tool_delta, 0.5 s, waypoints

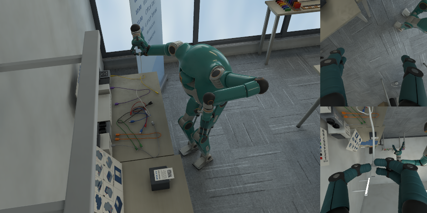R -200 1136 1744, 15 40 -90, 99 -1 16, 6, tips 0 -13 130, 12 9 130, -12 11 131. L 220 1317 1192, -1 100 -1, 42 1 91, 126, tips 0 75 145, 12 -74 147, -12 -74 147. Base. Camera 2312, -3 69 73, 100 5 0

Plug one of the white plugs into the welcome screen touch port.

R625474455552539534494t500508496i500495497m500492496 L500500500500500500500 B500500500
